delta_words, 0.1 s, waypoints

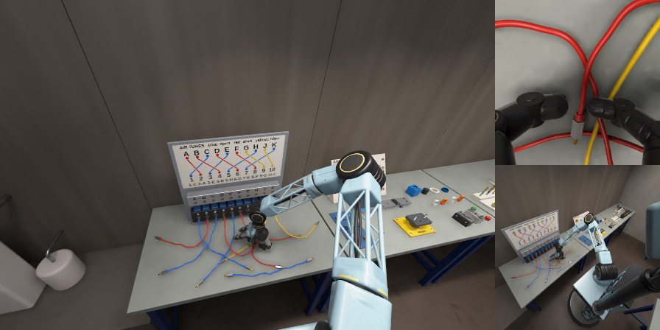R 53 989 620, 0 100 1, -87 0 49, 19, tips 0 -22 158, 30 126 156, 0 20 160, -30 125 157. Base. Head -9 36. Camera 1003, 0 58 81, 100 0 0

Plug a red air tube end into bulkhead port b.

R down 5 tipaway 0 open 1t500500500i500500500m500500500r500499501 B500500499 E499500
